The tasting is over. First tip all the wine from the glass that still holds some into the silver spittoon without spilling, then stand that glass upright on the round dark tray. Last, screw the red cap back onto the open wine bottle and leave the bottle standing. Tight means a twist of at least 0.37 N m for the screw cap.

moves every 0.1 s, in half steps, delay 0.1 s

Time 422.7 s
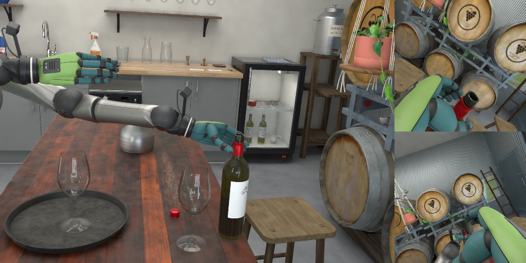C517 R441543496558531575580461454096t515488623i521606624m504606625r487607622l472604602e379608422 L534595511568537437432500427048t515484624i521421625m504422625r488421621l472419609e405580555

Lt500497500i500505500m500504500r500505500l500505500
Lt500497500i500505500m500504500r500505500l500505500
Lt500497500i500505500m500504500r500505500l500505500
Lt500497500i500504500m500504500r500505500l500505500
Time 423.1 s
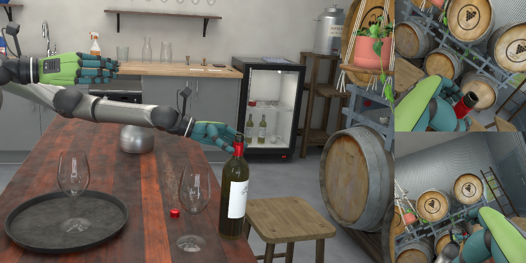C517 R441543496558531575580461454096t515488623i521606624m504606625r487607622l472604602e379608422 L534595511568537437432500427038t515480624i521427625m504427625r488427621l472425609e405580555

Lt500497500i500504500m500504500r500505500l500505500
Lt500496500i500504500m500504500r500505500l500505500
Lt500496500i500504500m500504500r500505500l500505500
Lt500496500i500504500m500504500r499500500l500506500
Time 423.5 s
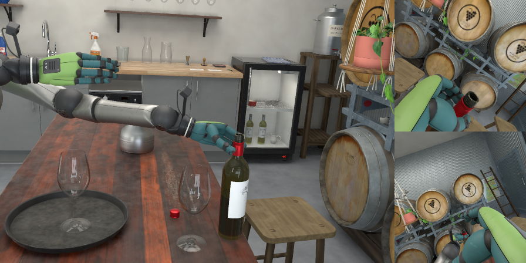C517 R441543496558531575580461454096t515488623i521606624m504606625r487607622l472604602e379608422 L534595511568537437432500427029t515476624i521433625m504432625r488433622l472431609e405580555

Lt500496500i500505500m500502500r500499500l501506500
Lt500499500i500501500m501500500r500501500l501502500
Lt501495499i500502499m500501499r500501500
Lt501491498i500504499m500503499
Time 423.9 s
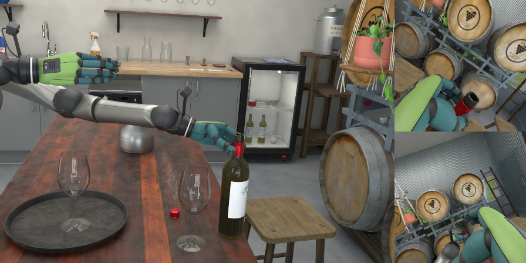C517 R441543496558531575580461454096t515488623i521606624m504606625r487607622l472604602e379608422 L534594511568537437432500427027t515475625i521434626m504433625r488433622l473437609e405580555

Lt501489497i500506498r500502499
hold
Lt501489498i500507499m500505499l500502500
Li500506499
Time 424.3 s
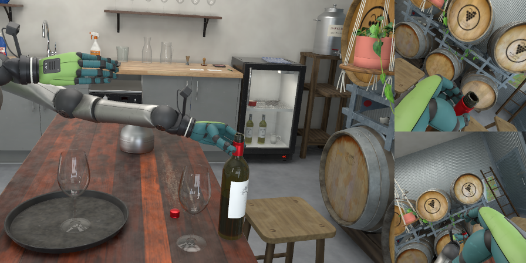C517 R441543496558531575580461454096t515488623i521606624m504606625r487607622l472604602e379608422 L534595511568537437432500427025t515473624i521435625m504433625r488433622l473436609e405580555

hold
hold
hold
hold
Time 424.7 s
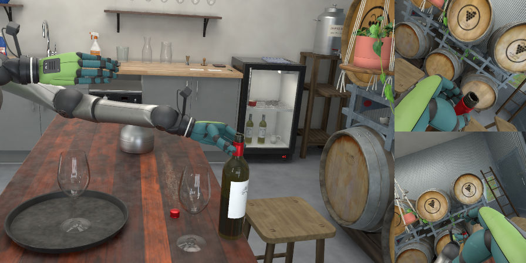C517 R441543496558531575580461454096t515488623i521606624m504606625r487607622l472604602e379608422 L534594511568537437432500427024t515473624i521435626m504433626r488433621l473438609e405580555

hold
hold
hold
hold
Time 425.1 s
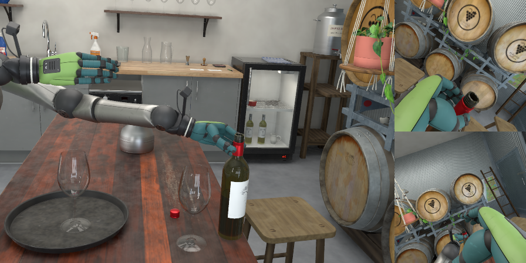C517 R441543496558531575580461454096t515488623i521606624m504606625r487607622l472604602e379608422 L534594511568537437432500427024t515473624i521435626m504433626r488433621l473438609e405580555

hold
hold
Lt501486496i499508497r500501500
Lt502478493i499512496m501507497r500502500
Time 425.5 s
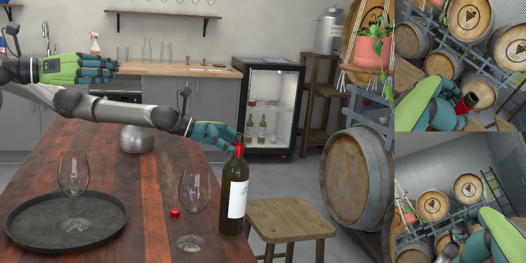C517 R441543496558531575580461454096t515488623i521606624m504606625r487607622l472604602e379608422 L534594511568537437432500427024t515473624i521435626m504433626r488433621l473438609e405580555

Lt502475492i499514496m501508497
Li500515496m500509497r500503499l500501500
L500498500t502475491
L500494500m500509497
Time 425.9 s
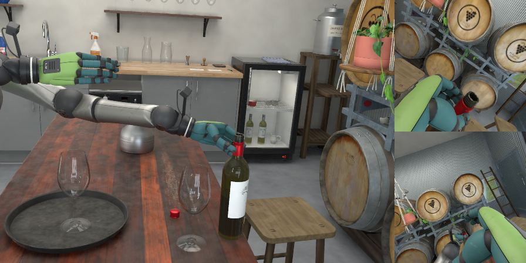C517 R441543496558531575580461454096t515488623i521606624m504606625r487607622l472604602e379608422 L534594511568537437432500427023t515473624i521435626m504434625r488433621l473439609e405580556

L498488501
L498482501
L498478501
L498478501
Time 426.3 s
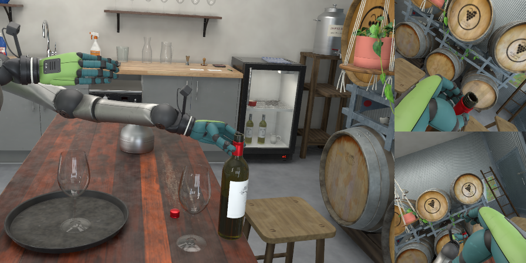C517 R441543496558531575580461454096t515488623i521606624m504606625r487607622l472604602e379608422 L533594512568538437432500427023t513472624i521435626m504433626r488434621l473439609e405580556

hold
L498488501t506475492i499515495m501510496r500502500
hold
hold
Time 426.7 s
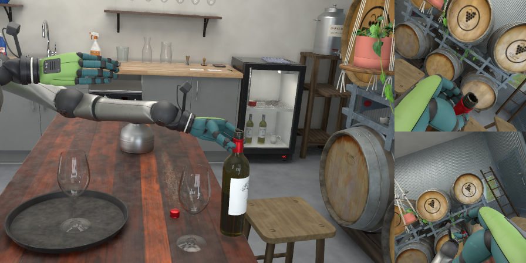C517 R441543496558531575580461454096t515488623i521606624m504606625r487607622l472604602e379608422 L533591512568538437432500427023t513472624i521435626m504433626r488434621l473439609e406580557

hold
hold
L498494501
hold
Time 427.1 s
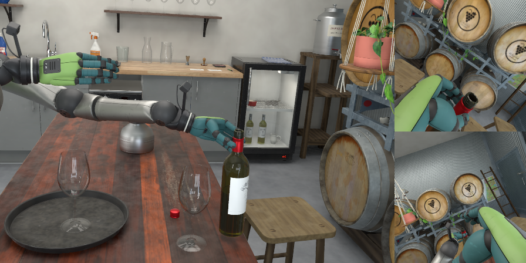C517 R441543496558531575580461454096t515488623i521606624m504606625r487607622l472604602e379608422 L533591512568538437432500427023t513472624i520435626m504433626r488435621l473439609e406580557

L498494501
hold
hold
Lt507475492m500510496
